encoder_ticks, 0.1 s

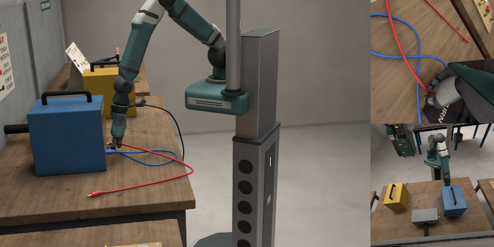R joints -54 39 117 9 -67, 350 351 906, 43 -35 -83, -32 80 -50, 13, tips 15 33 125, 21 57 126, 4 64 125. Torso joints 728. Base. Camera -631 1585 1507, 46 -83 -32, -88 -47 -3
1438,2497,3377,2153,1288,13,15,33,125,21,57,126,4,64,125,728,0,0,2048

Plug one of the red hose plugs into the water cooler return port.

1439,2498,3372,2156,1286,10,15,33,125,21,50,125,4,64,125,728,0,0,2048
